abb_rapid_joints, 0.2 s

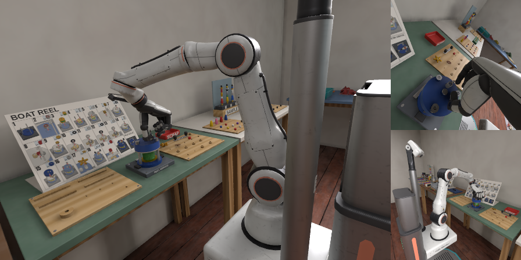R joints -16 8 95 -68 100 73, 580 10 119, 0 0 -100, 16 -99 0, 13, tips 25 41 155, 25 89 157, 9 62 105, -14 57 93, -30 56 84. Torso joints 365. Base. Camera -160 533 426, 66 -69 -30, -74 -67 -8
MoveAbsJ [-16.0,8.3,95.5,-67.8,100.3,72.9], vmax, fine, tool0;
g_MoveTo 13.1;
Set_thumb [24.7,41.3,155.3];
Set_index [24.9,89.5,156.8];
Set_middle [8.7,61.9,105.3];
Set_ring [-13.8,57.3,93.4];
Set_little [-30.1,55.7,84.4];
Set_torso [364.7];
Set_base [0.0,0.0,0.0];

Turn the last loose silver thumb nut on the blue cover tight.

MoveAbsJ [-18.5,9.0,94.8,-68.3,102.2,74.1], vmax, fine, tool0;
g_MoveTo 7.9;
Set_thumb [26.9,47.0,154.1];
Set_index [24.4,89.2,156.9];
Set_middle [8.6,61.9,105.4];
Set_ring [-13.9,57.1,93.5];
Set_little [-29.7,55.8,84.5];
Set_base [0.3,-0.3,0.0];
